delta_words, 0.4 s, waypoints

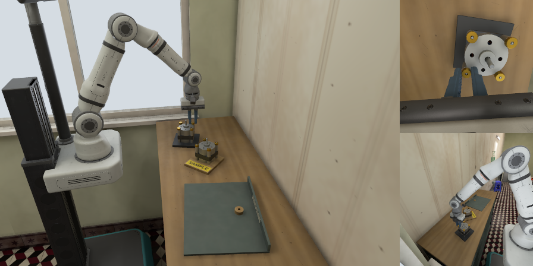R -38 635 1293, 0 100 1, -99 0 -15, 16. Camera 735, 0 48 88, 100 1 0

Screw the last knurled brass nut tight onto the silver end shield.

R right 1 cw 54 close 4
